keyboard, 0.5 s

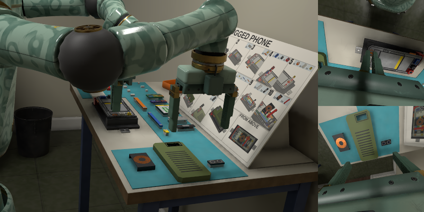R 114 292 752, 1 100 0, 94 -1 34, 110. L -81 347 963, 0 100 0, -36 0 93, 7. Base. Camera 403, 3 33 94, 100 -10 0

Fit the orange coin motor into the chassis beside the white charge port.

L> f12 x7
